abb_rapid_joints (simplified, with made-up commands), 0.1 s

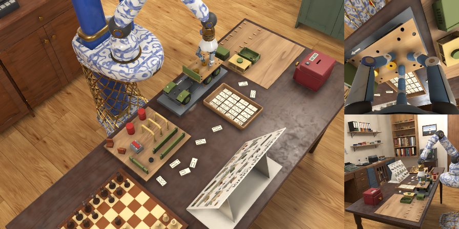R joints -34 30 3 115 -3 35 12, 397 246 109, 1 -1 -100, 88 47 1, 29, tips 0 -24 147, 19 11 146, -19 11 147. Torso joints 529. Base. Camera 1156 -805 1398, -42 42 -80, 76 65 -6
MoveAbsJ [-34.4,29.8,2.6,114.9,-3.5,35.1,11.5], v10, fine, tool0;
g_MoveTo 29.3;
Set_thumb [0.0,-23.9,147.0];
Set_index [19.0,10.7,146.1];
Set_middle [-19.1,11.5,146.6];
Set_torso [529.4];
Set_base [0.0,0.0,0.0];

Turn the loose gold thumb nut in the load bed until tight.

MoveAbsJ [-34.6,27.8,2.8,118.6,-3.4,33.2,12.0], v150, fine, tool0;
g_MoveTo 25.7;
Set_thumb [0.0,-19.0,145.7];
Set_index [19.1,10.9,146.1];
Set_middle [-19.1,11.6,146.6];
Set_base [0.1,-0.1,0.0];
